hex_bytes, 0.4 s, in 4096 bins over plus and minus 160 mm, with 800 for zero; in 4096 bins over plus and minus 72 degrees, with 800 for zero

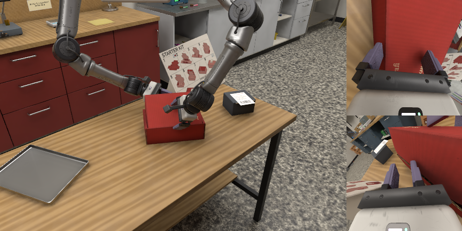R -27 626 1143, 93 18 -32, -36 33 -87, 30. L 14 625 991, -49 72 49, -9 -61 79, 93. Base. Camera 740, 0 53 85, 100 0 0

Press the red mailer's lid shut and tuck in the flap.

8168128008067BE876AC4800800800800800800055800800800
